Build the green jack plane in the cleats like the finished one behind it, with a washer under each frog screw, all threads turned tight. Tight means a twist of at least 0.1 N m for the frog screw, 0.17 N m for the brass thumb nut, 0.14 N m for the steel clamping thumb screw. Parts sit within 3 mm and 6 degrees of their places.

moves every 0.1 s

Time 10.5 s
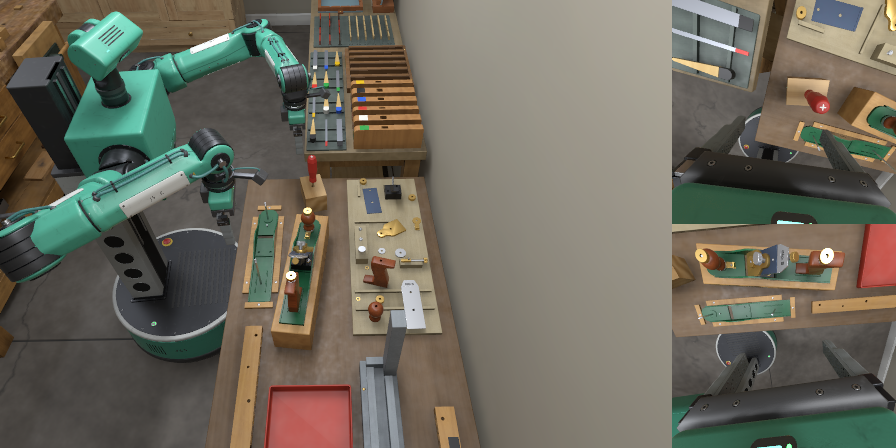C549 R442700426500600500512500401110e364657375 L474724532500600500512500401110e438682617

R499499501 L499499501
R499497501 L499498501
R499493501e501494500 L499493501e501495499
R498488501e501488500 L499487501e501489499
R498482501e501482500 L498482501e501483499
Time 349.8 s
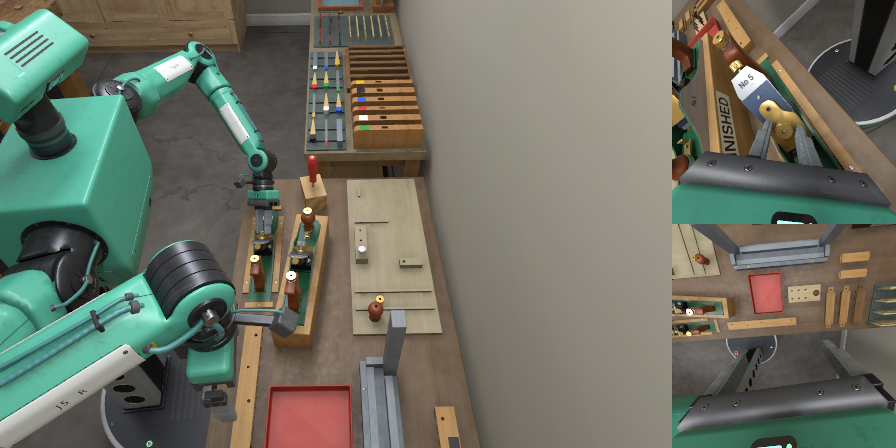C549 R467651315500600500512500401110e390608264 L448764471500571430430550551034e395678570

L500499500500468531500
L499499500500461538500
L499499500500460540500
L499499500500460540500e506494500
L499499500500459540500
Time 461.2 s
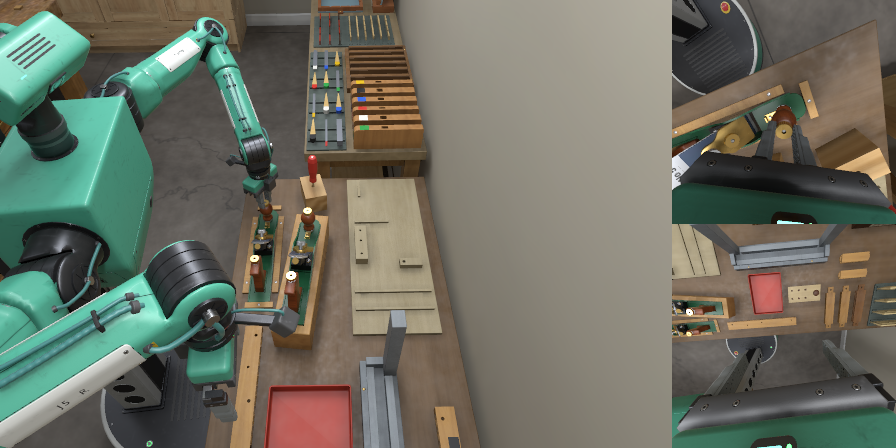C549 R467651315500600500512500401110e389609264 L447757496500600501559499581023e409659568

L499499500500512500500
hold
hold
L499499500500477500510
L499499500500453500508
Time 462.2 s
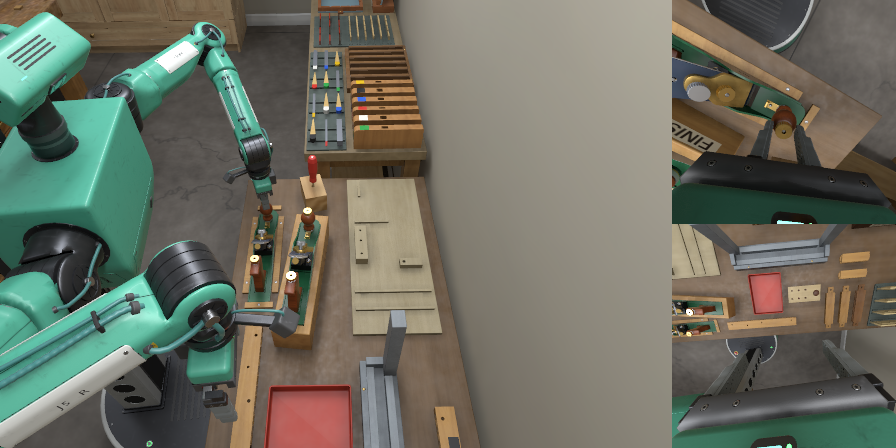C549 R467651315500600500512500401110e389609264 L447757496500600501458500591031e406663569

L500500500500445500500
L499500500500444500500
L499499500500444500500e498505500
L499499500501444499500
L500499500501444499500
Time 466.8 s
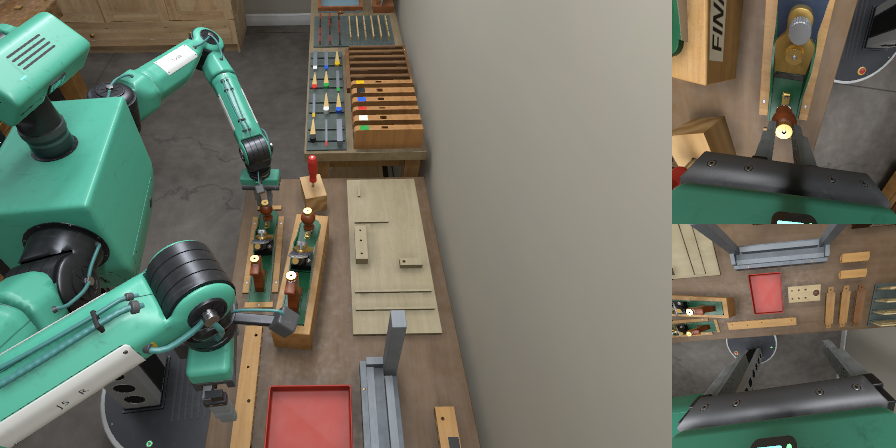C549 R467651315500600500512500401110e390609264 L447758496500600501401500512023e405667570

L500499500500527500500
L500499500500520500500
L500499500500518500500
L500499500500518500500
L500500500500521500500
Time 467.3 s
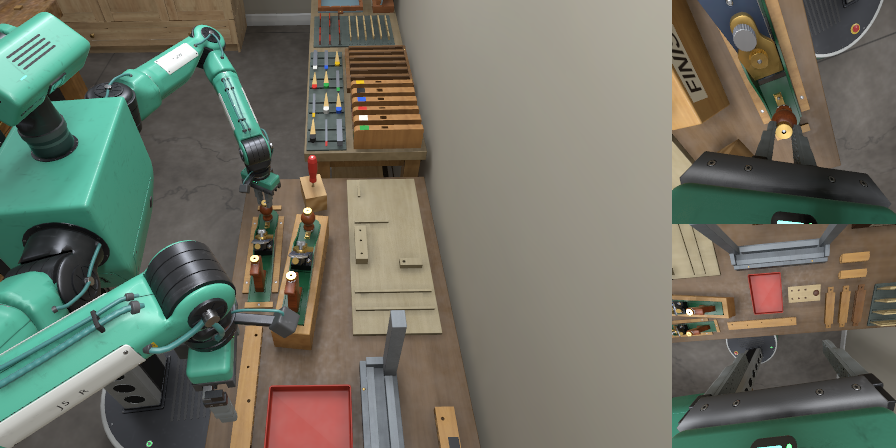C549 R467651315500600500512500401110e389609264 L447758496500600501414500552023e406665570

L499500500500534500500
L499500500500548500500e506493498
L499500500500554501500
L499500500500553501500
L499500500500540500500
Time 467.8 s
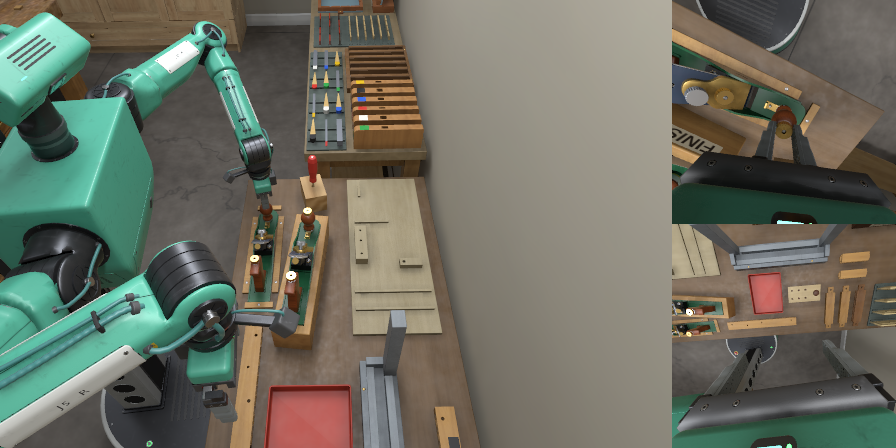C549 R467651315500600500512500401110e389609264 L447758496500600501482499598023e407662569

L499500500500526500500
L499500500500520500500
L499500500500518500500
L499500500500518500500e504495499
L499500500500519500500
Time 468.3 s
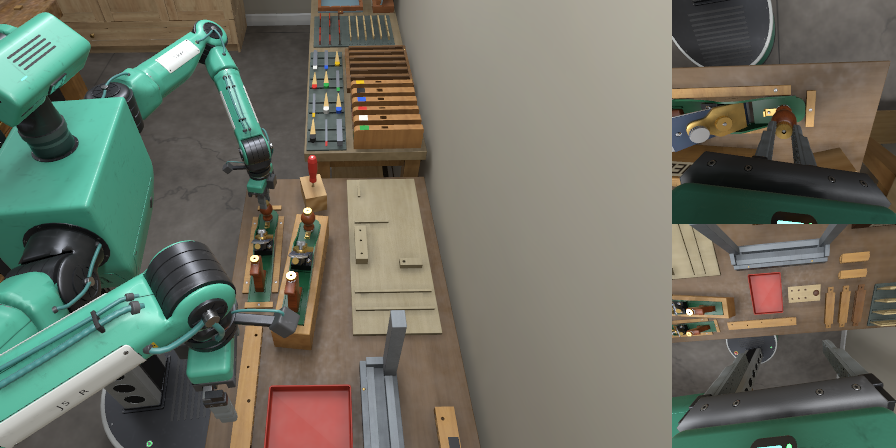C549 R467651315500600500512500401110e389609264 L447758496500600501522499597023e408661569

L499500500500519500500
L499500500500518500500
L499499500500493500500
hold
hold
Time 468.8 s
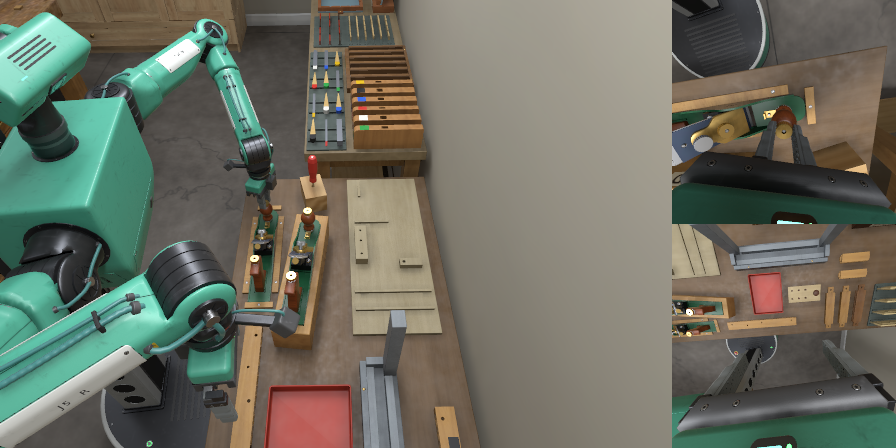C549 R467651315500600500512500401110e389609264 L447758496500600501531499595023e409661569

hold
hold
L499499500500507500500
L499499500500515500500
L499499500500519500500
L499499500500518500500
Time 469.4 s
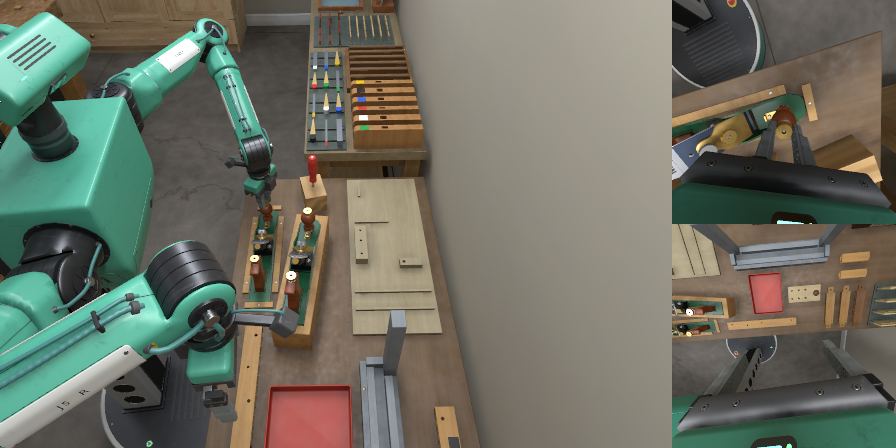C549 R467651315500600500512500401110e389609264 L447758496500600501547499588023e409660569

L499499500500511500500
L499499500500505500500
hold
hold
L499499500500501500510
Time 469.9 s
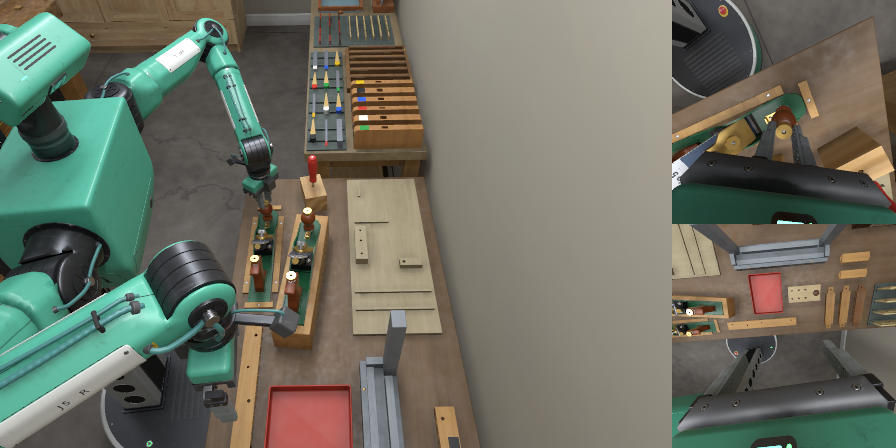C549 R467651315500600500512500401110e389609264 L447758496500600501555499584023e409660569

L500499500500501500509
hold
L499500500
L499498500
L499486501e497491502
L499471502
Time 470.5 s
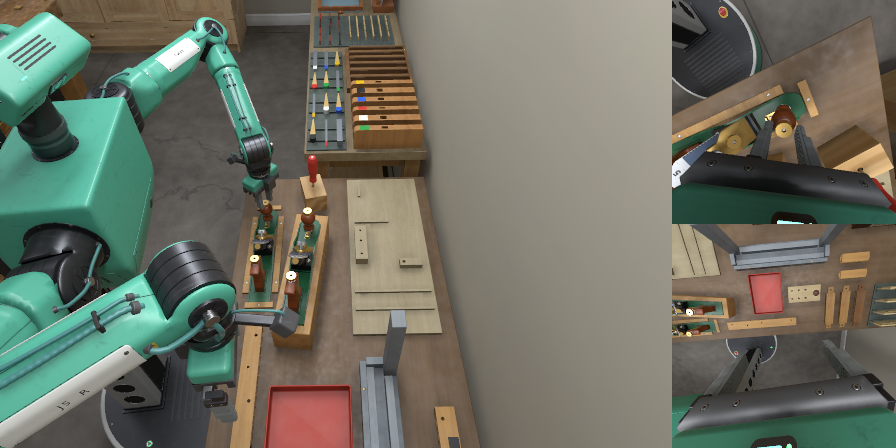C549 R467651315500600500512500401110e389609264 L447755496500600501556499583032e408658569

L499456505
L498445508500500500540
L498439510500500500540
L499440510500500500540
L499445509500500500532
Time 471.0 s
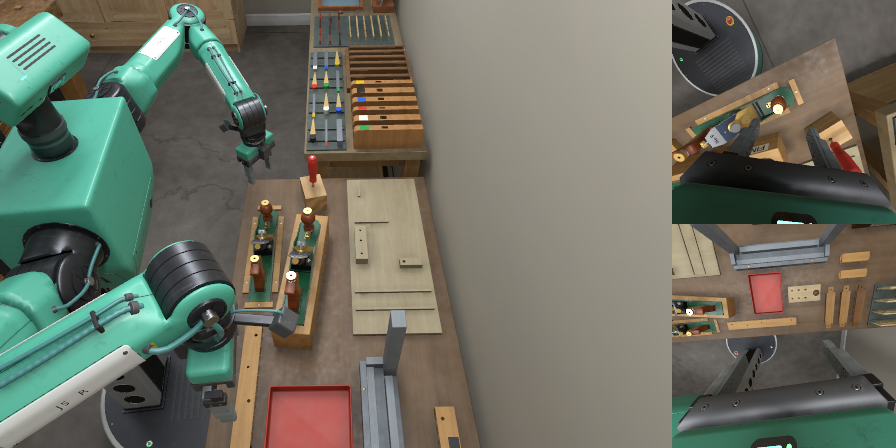C549 R467651315500600500512500401110e389609264 L447727500501600500555499583076e394650573

L499454508e482489504
L499467506e489490502
L499479504
L499490502
L500497501
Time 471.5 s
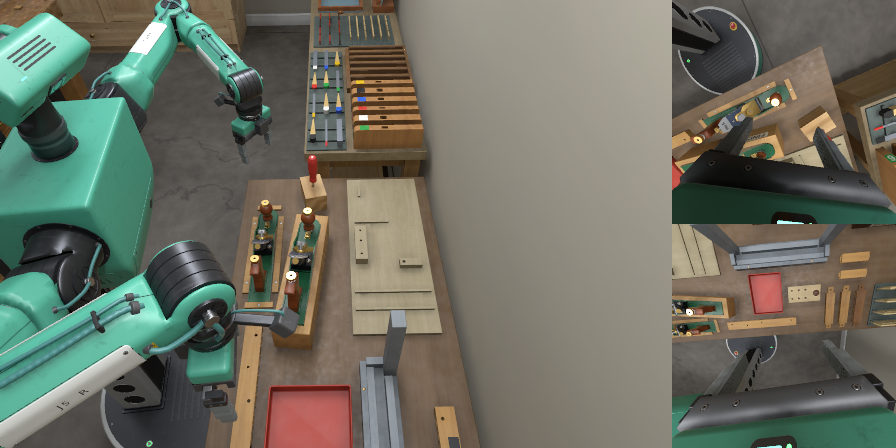C549 R467651315500600500512500401110e389609264 L447711503501600500555499583090e388647574

hold
hold
hold
hold
L498499500499500500500
hold
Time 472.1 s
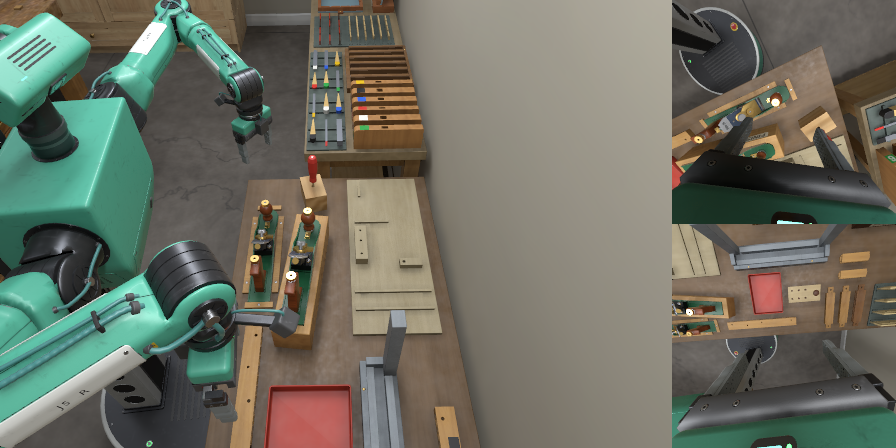C549 R467651315500600500512500401110e389609264 L447711503500600500555500583090e388647574

hold
hold
hold
hold
hold
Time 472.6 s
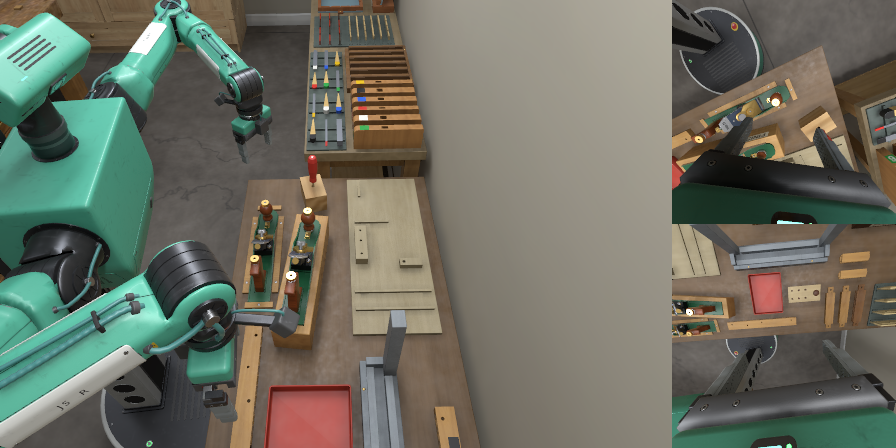C549 R467651315500600500512500401110e389609264 L447711503500600500555500583090e387647574

hold
hold
hold
hold
hold
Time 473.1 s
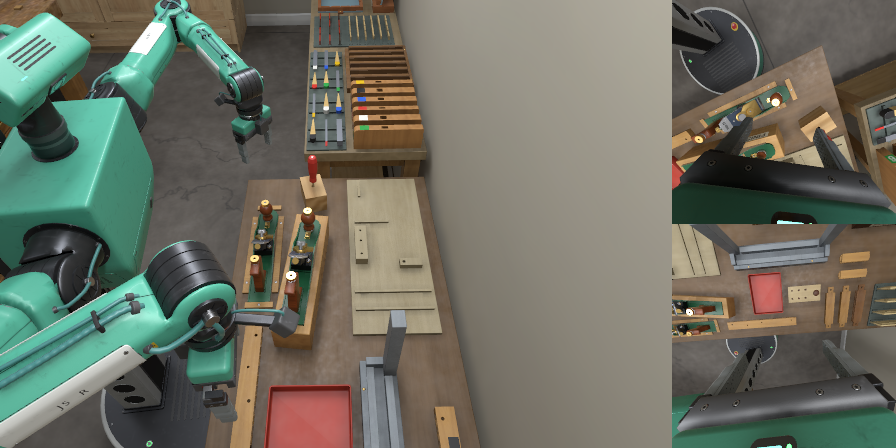C549 R467651315500600500512500401110e389609264 L447711503500600500555500583090e387647574

done
